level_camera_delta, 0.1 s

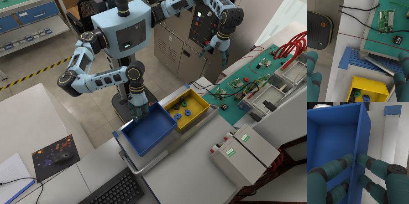R -61 658 320, 2 89 -46, -64 36 68, 0, tips 19 -10 131, 19 6 130, -19 8 131, -19 -8 131. L 315 586 622, 0 100 0, 80 0 -60, 112, tips 19 66 131, 19 -66 131, -19 -66 131, -19 66 131. Camera 976, 1 85 52, 100 -1 0

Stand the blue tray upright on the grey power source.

R496523497490501519500t500507497i500486493m500486494r500517491 L500500500t500500500i500500500m500500500r500500500
